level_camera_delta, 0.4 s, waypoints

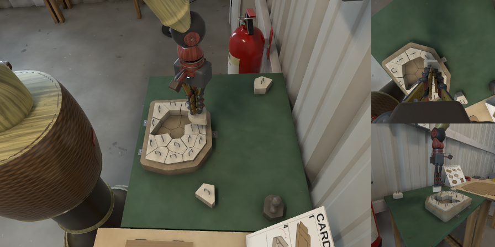R -24 654 552, 2 100 -1, 85 -2 -52, 3. Base. Camera 780, -7 80 60, 100 9 0

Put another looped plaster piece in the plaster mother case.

R460515531501452502497 B500501500
